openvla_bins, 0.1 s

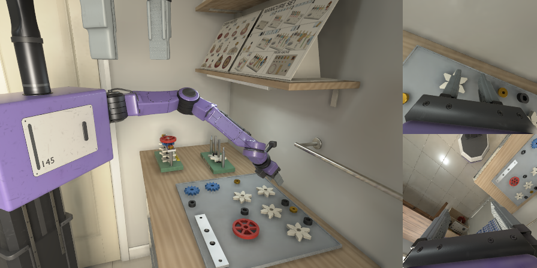R -79 -103 288, -1 95 30, 39 -28 88, 94. L 310 190 998, 55 64 54, 50 27 -82, 41. Base. Camera 572, 1 -95 -30

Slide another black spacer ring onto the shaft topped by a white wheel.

128 128 128 128 128 128 255 134 136 122 128 128 128 111 128 128 128
